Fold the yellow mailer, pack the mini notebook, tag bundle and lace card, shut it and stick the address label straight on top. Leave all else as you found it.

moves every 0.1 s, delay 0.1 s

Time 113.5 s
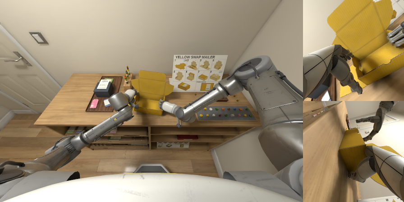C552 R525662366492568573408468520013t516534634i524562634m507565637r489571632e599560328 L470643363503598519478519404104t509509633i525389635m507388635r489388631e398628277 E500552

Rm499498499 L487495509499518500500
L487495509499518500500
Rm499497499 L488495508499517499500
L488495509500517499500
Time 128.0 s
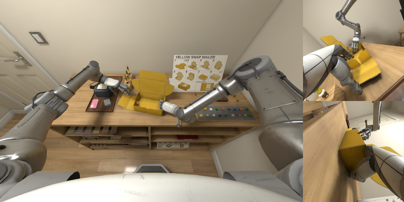C552 R525662366492568573408467521012t516535634i523562634m507564636r489570632e599559328 L444646382540591491411541520104t509510633i525389635m506388635r489387632e391589312 E500552

L498500500499500499500t502489500i500507500m500509500r500508500
L498501499499501498500t501496500i500509500m500511500r500510500
Ri500499500 L498501499499501498500t501497500i500504500m500505500r500504500
L498501500500500498500t500497500i500504500m500504500r500504500
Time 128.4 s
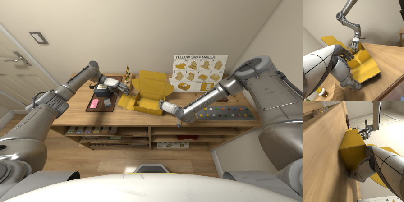C552 R525662366492568573408467521012t516535634i524562635m507564636r489570632e599559328 L444646382542590490412543520085t510500634i525398636m506399635r489397631e393589313 E500552

Ri500499499 L498501500500500498500t500496500i500501500m501500500r500503500
L498501499t500492500i500504500m500502500
L498501500499501499500t500499500i500501500
L497501500499501498500t500502500i500501500
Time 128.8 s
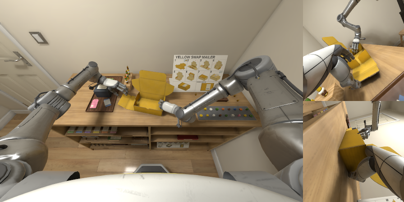C552 R525662366492568573408467521011t516535634i524561634m507564636r489570632e599560328 L443647382544589490413545520077t511494634i525401636m507401635r489400631e394590314 E500552

Ri499500500 L499502499
L503512498
L508522497500500500500
L512523497
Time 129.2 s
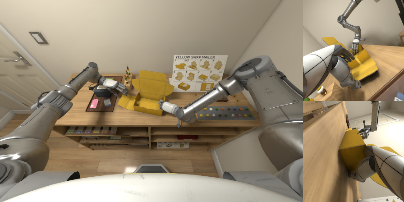C552 R525662366492568573408467521011t516535634i523561634m507564636r489570632e599560328 L443651381545588489414547521079t511497634i525401636m506401635r489400631e398592315 E500552

Ri500501500 L513516497
L513507496
L512498496
Ri501500500 L511488496e493497498
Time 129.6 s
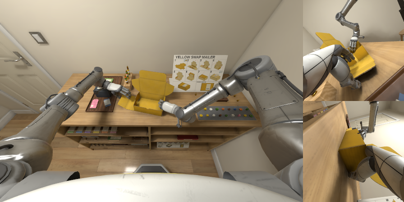C552 R525662365492568573408467521012t516535634i523562634m507564636r489570632e599559328 L448656380545588489414547521079t511497634i525401636m506401635r489400631e399595314 E500552

L511479497
L515471496
L520467494t500499500
L524466494
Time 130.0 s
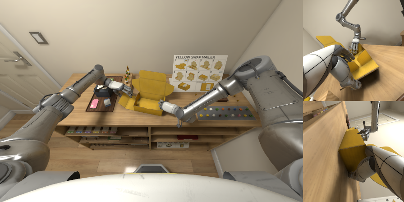C552 R525662365492568573408467521012t516535634i524562634m507564636r489570632e599560328 L454647379545589489414546521080t511497634i525401636m506401635r489400631e393592311 E500552

L526468494
L530472493e497493502
Ri499499500 L533475492e500494504
L537480491t500497500e504497504
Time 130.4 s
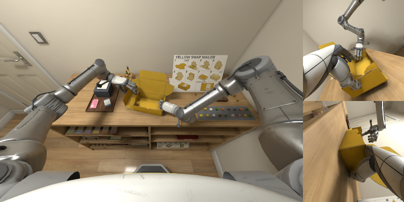C552 R525662366492568573408467521012t516535634i524562634m507564636r489570632e599560328 L464636377545589489414546521081t511498634i525401636m506401635r489400631e390590311 E500552

L539487490e508501505
L540494490e512504506
L539500490t500497500e514507506
L536507491e516509505
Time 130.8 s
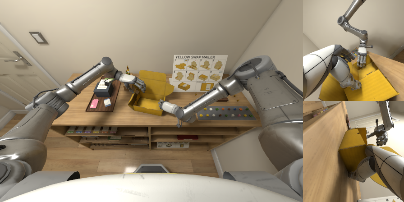C552 R525662366492568573408467521011t516535634i523561634m507564636r489570632e599560328 L482630372545589489414546521080t511497634i525401636m506401635r489400631e394590313 E500552

L531514492e516511504
L521516494
Ri501500501 L512518497
L506519499t500501500
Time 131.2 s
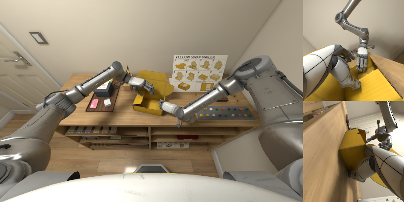C552 R525662366492568573408467521011t516535634i523561634m507564636r489570632e599559328 L493634369545589489414546521077t511494634i525401636m506401635r489400631e398593314 E500552

Ri501500500 L504522499
L501525499502500505500t500501501
L500527499503500511500t500502501
L497526500504500515500
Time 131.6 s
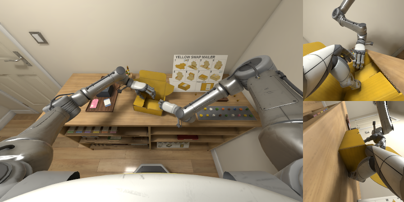C552 R525662366492568573408467521011t516535634i525562634m507564636r489570632e599559328 L494645369541591490412542522077t511495634i525401636m506401635r489400631e402596314 E500552

Ri499500500 L495523501504500514500e504491507
L495513501502500509500t500503499
L498501501
L503480499499499494500t499505499
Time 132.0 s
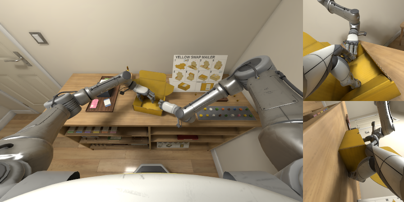C552 R525662366492568573408468521011t516535634i524562634m507564636r489570632e599560328 L492653370525597493406526523076t511494634i525401636m506401635r489400631e402594316 E500552

L504461499497499487500
L490454501496500485500t499504499
Ri500500499 L474457505497501486500
L468472508498500491500t500501500
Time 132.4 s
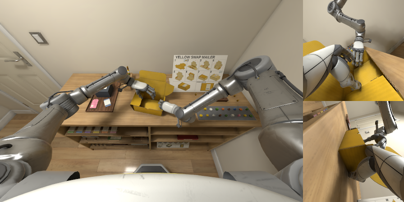C552 R525662366492568573408467521011t516535634i524562634m507564636r489570632e599560328 L491638370540591490411541521081t511498633i525401636m506401635r489400631e396593314 E500552

L469487508t500499501e489493497
L470495507t500498501e491492499
L470496506500500499500t500497500i500501500m500502500r500501500e491494498
Ri500500501 L471496505501497497500t501495500i500504500m500505500r500505500e488499492
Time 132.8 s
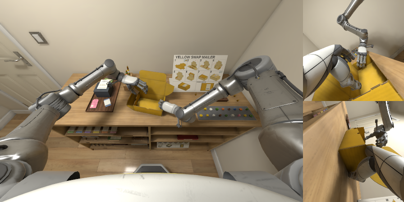C552 R525662366492568573408467521011t516535634i524562633m507564636r489570632e599559328 L478632373545588490414547520080t511498634i525401636m506401635r489400631e391590312 E500552

L470496506502494495500t501492500i500508500m500508500r500508500e485503487
L471496505503493493500t502490500i500510500m500510500r500510500e484504484
L471497505504492493500t502489500i500511500m500511500r500511500
L473499505504492493500t502490500i500510500m500505500r500510500
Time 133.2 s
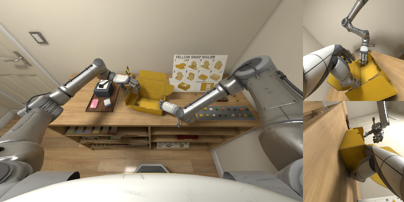C552 R525662366492568573408467521012t516535634i524562634m507564636r489570632e599559328 L467630376552585495416552516064t512490634i525409636m506410635r489409631e386591307 E500552

L475502505503492493500t500497500i500505500m500505500r500505500
L478507504503492493500t500498500i500503500m500504500r500503500
L481512504504492493500t500501500m500501500
L485518504504492493500t500495499i500505499m500501499
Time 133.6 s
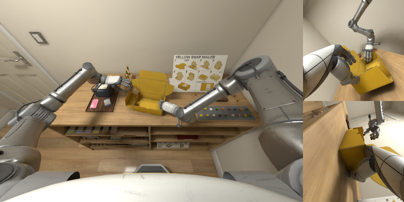C552 R525662366492568573408467521011t516535634i524562634m507564636r489570632e599560328 L457631378560580507420560509048t513482634i525418636m506418635r489417631e380595299 E500552

L488524503503492493500t500498500i500501500m500501500
L491528503503493494500t500497500i500501500e508519491
Rm499498500 L494528503503493494500t500494500i500502500m500503500e510518493
Ri501500499 L496526503503494495500t500500501i500499500m501500500e511517494
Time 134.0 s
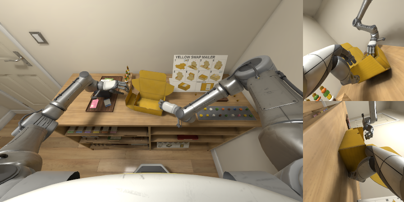C552 R525662366492568573408467521011t516535634i524562634m507564636r489570632e599560328 L451640380567572517426567503043t514479634i525421635m506419635r489418631e381603293 E500552

Rm500498500 L497522502503495496500t500502500i500498500m500499500e510515495
L499512501502497498500m500499500e507508498
hold
Ri499500501m500499499 L500500500500499500500
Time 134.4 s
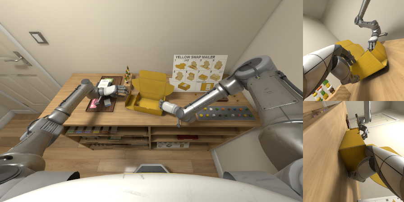C552 R525662366492568573408467521011t516535634i525562633m506564636r489570632e599559328 L450648382570567525430572501044t514479634i525419635m506419635r489418631e385608291 E500552

hold
L500499500
L499494501
L496489501
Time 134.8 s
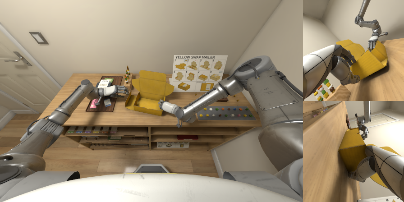C552 R525662366492568573408467521011t516535634i524562634m506564636r489570632e599560328 L449648382570567525431572500045t514480634i525418635m506419635r489418631e384608291 E500552

L490489502i501501500
Ri500500499 L486493503
L490497502i500501500
hold
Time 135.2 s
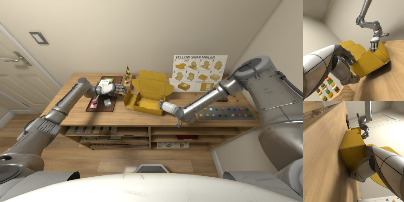C552 R525662366492568573408467521011t516535634i524562634m506564636r489570632e599560328 L445645383570567526431572500044t514479634i526419635m506419635r489418631e383606291 E500552

L500500500
Ri500500501
L501501500t500502500i500498500m500498500r500498500
L504508499
L509516498500501500500i500498500
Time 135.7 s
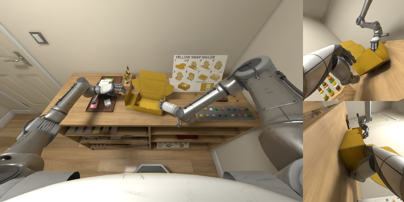C552 R525662366492568573408467521012t516535634i524562634m506564636r489570632e599560328 L444645383570567525431572500045t514480634i525419635m506419635r489418631e383607291 E500552

Rm501499499 L518514496
L526507494e505506499
Ri500500499 L530504493e504506498
L529505492t500498500i500502500m500501500r500502500e505507498
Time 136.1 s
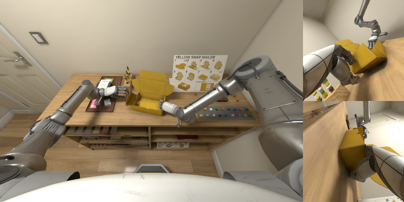C552 R525662366492568573408467520011t516535634i524562634m507564635r489570632e599560328 L451650381570567525431572501048t513481634i525418635m506417635r489417631e386610291 E500552

L529504493t500496500
Rm499499499 L528502494500500501500t501490499i500506500m500503500r500504500
L525496495502500504500t501485497i499509498m500504499r500505500
Ri500500501m499499500 L521491497505501507500t500494499i500504499m500502499
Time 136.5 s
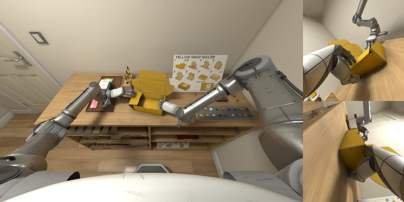C552 R525662366492568573408467521011t516535634i524562633m507564635r489570632e599559328 L465651379569568525430571501038t515474633i525421635m506419635r489420631e388612290 E500552

L519491499506502510500t499499500i500502500m500502500r500504500
L518493500506504511500t499501501i500501501m500502501r500504500
L519496501507507512500e502484519
L519499502508510513500t500497500m500502500r500503500
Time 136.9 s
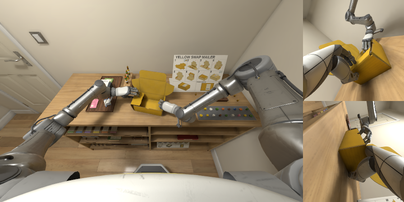C552 R525662366492568573408468521012t516535634i524562634m506564635r489570632e599559328 L472648378560575528421560510032t515471633i524424635m506422635r489425631e386607294 E500552

L514503502505508515500t500495499i500503499m500503499r500503500
Ri500500499 L509507501501505516500
Rm500501500 L505510499499503517500m500502500
L505513497498502517500i500501500
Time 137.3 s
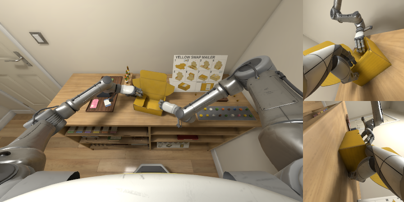C552 R525662366492568573408468521011t516535634i524562634m506563635r489570632e599560328 L476650379545585527411540522028t515470633i524427634m506425634r489429631e387600302 E500552

L505514496497502517500
L504515496496502516500t500495499
Rt500500499 L503515497495501515500t501493499i500502500e511487517
L502515497496501513500t501491499i500503500m500501500r500501500
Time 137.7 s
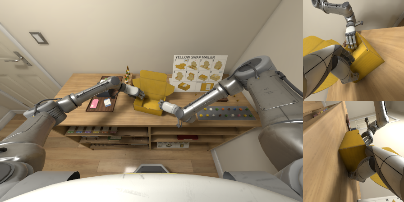C552 R525662366492568573408468521012t516535634i524562633m506564635r489570632e599560328 L477655378527593524405521523029t515471633i524426635m506426635r489429631e389595307 E500552

L502514497497501510500t501490499i500504500
L501514496498500507500t501489498i500505500m500502500r500501500
L500510497498500504500t501488497i500506499m500503499r500502500
L499506498t502486496m500504499
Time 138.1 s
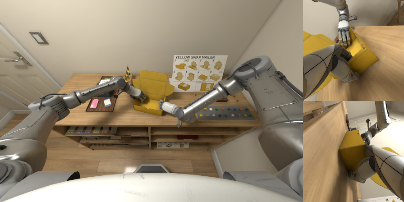C552 R525662366492568573408468521012t516535633i524562633m506564635r489570632e599560328 L476661377512597520403507524026t515469634i524428635m506427635r489429631e393592312 E500552

L498504498t502485496i500507498r500502499
L498503499t502485496r500503499
Rt500499501i501506502m500502500r500497499 L497503499t502485496i499508498m500503499
Rt500503500i501504502m500501500 L497503499t502484495i499509498m500504499
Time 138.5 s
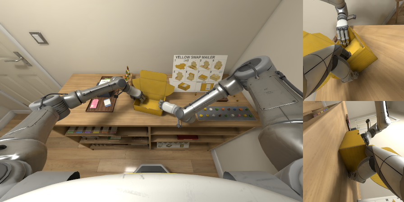C552 R525662366492568573408468521012t516535633i524562633m506564635r489570632e599560328 L475661377511598519403506524022t516467633i525429635m506428635r489430631e393592312 E500552

Rt500500501i501503502m500502500 L496502499t502484495
L496502499t501484495i499511497m500505499
L496502500t501484495i499512497m500506499r500504499
Lt501483494i499513496m500506498
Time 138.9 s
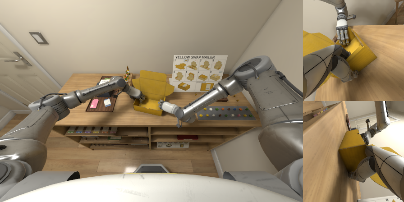C552 R525662366492568573408468521015t516535634i525566636m506566635r489568631e599560328 L474662377511598519403506524018t517463632i524429635m507429635r489430631e392592311 E500552

L497501500t501483494i499513496m499507497r500505499
Lt501483494i498514496m499508497
Lt501482494r500505498
Lt501482493i498515495r500506498
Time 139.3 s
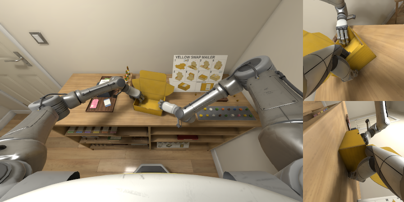C552 R525662366492568573408468521016t516534635i525566636m506567635r489568631e599560328 L474662377511598518403506524014t517460632i524431635m506431635r489431631e392592311 E500552

Lt501480492i499516494m500508497
Lt501479492i499517494m500509497
Lt501479492i498517494
Lt501478491i497518494m500509497
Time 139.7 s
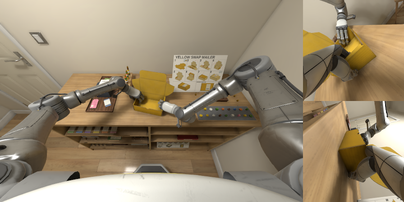C552 R525662366492568573408468521016t516534635i525566636m506567635r489568631e599560328 L473662377511598518403506524012t517459631i525432635m506432635r489432631e392592311 E500552

Rr500498499 Lt501477490i497518493r500506498
Lt501475489i498519492m499510496
Lt501474489i498519492
Lt501474488i497520492m499510496
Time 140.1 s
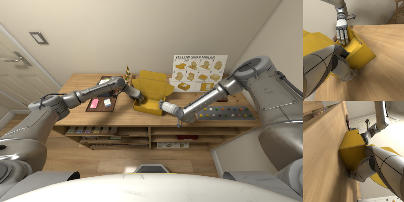C552 R525662366492568573408468521016t516534635i525566636m506567635r489568631e599560328 L473662377511598518403506524010t517459631i525433635m507433635r489433631e392592311 E500552

Lt501473488m500510496
Lt501472487i497521492r500506498
Rr500498500 Lt501471486i498521491m500511495
Lt502470485i498521491
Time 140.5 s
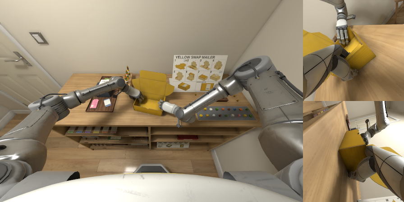C552 R525662366492568573408468521016t516534635i525566636m506567635r489568631e599560328 L473662377511598518403506524008t517458632i524434635m507433635r489433631e392592311 E500552

Lt502470484i498522490
Lt502469484m499511495r499506498
Lt501469484
Lt501470485
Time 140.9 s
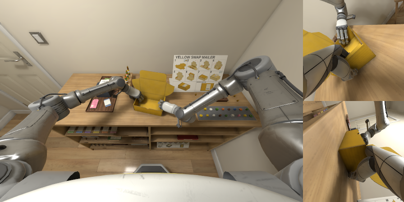C552 R525662365492568573408468520016t516534635i525566636m506567635r489567632e599560328 L473662377511598518403506524007t517457631i523435635m507434635r489434631e392592311 E500552

Lt501470484r500506498
Rr500498499 L501499500501499499500t500471486i499521491
L501499500504499496500t499478490i499517493m500508496r500505499
L501499500509498493500t497485494i499513495m500506497r500504499
L500499500512498491500t496489496i499510496m499504498
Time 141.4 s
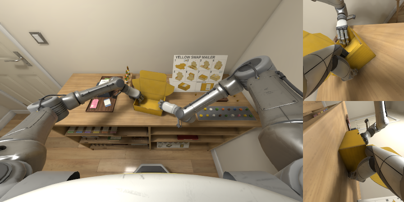C552 R525662365492568573408467520016t516534635i525566636m506567635r489567631e599560328 L473662378514597522403509524008t517458631i524435635m507434635r488434631e391593310 E500552

L500498500513498490500t496491497i499509497
L500499501512498490500t496492498i499507498m500503499
L500499501512498489500t495493498i499506498m500502499r501504499
L499500501511498489500t495493498i499505498
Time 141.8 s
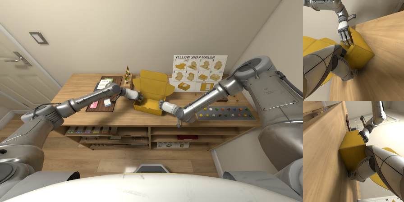C552 R525662366492568573408468521016t516534635i525566636m506567635r489566631e599560328 L474661379528587541405519524010t517461633i525435635m507434635r489433632e385600300 E500552

Rr501500500 L498500500510497488500t495493497i499504498m500502499
Rr500501500 L497500500509496487500t495493498i499505499m500503499
L497500500508496487500t495493498r500507498
L497500500508496487500t495493498i500504499
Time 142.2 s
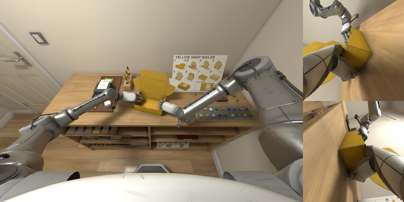C552 R525662366492568573408468521016t516534635i525566636m506567635r489567631e599560328 L474661379538577551408531523011t517461633i524436635m507433635r490431633e384606293 E500552

Rt500501499 L497500500508496487500t495493498r499509497
L498503500507496489500t495493498i500503499
L498506501505497491500t495493498i499502499r499508497e511519486
L498509501504498494500t495492498m500503499
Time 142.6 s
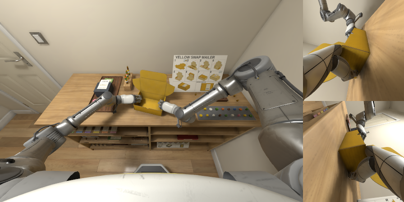C552 R525662366493568573408468521016t516534634i525566636m506567635r489567631e599560329 L474661379547565560413544522011t516462633i525437634m507433635r489428634e387616284 E500552

L498512501504498497500t500491498i499502500m500504499r499508497
R500510501505500497500 L498513501
L498512500505500498500
hold
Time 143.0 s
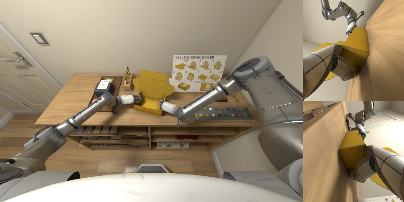C552 R524662367493568573408468521015t516535634i525566636m506567635r489567631e598560330 L474662380546565560412544519009t517461633i524438634m507434635r489428634e386616284 E500552

Rt500500501
hold
L499511500
L499513500
L499515500
